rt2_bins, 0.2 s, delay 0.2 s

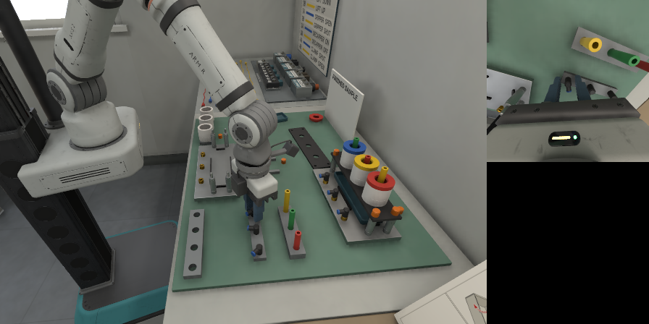R 407 -426 855, 0 1 -100, 17 -99 -1, 28. Base. Camera 260 -814 1302, 25 76 -59, 94 -33 -3

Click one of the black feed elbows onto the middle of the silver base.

0 128 128 128 128 128 128 255 128 128 128
